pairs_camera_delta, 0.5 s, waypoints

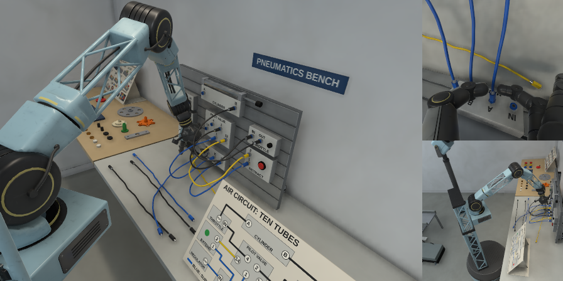R -54 76 1286, 33 85 42, -61 -15 78, 15, tips 0 -20 158, 30 125 157, 0 18 160, -30 124 157. Base. Camera 769, 5 -87 -49

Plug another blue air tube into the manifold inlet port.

position x=-78 y=-25 z=+1 rotation rx=+0.9 ry=-16.5 rz=-4.9 grip=-1 thumb thumb_x=+0 thumb_y=+0 thumb_z=+0 index index_x=+0 index_y=+0 index_z=+0 middle middle_x=+0 middle_y=+0 middle_z=+0 ring ring_x=+0 ring_y=+1 ring_z=+0
